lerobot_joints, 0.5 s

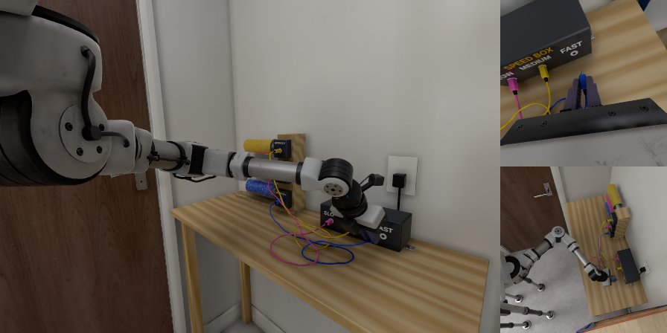R joints -33 79 99 110 138 66 -66, 793 -230 61, 58 -23 -78, -35 -94 2, 12. Torso joints 688. Base. Camera 190 -326 345, 77 62 -16, 62 -78 -4
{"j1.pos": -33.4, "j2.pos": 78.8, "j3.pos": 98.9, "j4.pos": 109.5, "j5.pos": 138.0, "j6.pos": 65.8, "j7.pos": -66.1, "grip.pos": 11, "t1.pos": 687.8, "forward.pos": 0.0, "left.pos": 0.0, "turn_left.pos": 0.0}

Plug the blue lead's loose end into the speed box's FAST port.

{"j1.pos": -28.3, "j2.pos": 76.1, "j3.pos": 98.2, "j4.pos": 104.4, "j5.pos": 142.5, "j6.pos": 72.2, "j7.pos": -75.7, "grip.pos": 0, "t1.pos": 687.8, "forward.pos": 0.1, "left.pos": 0.0, "turn_left.pos": 0.0}
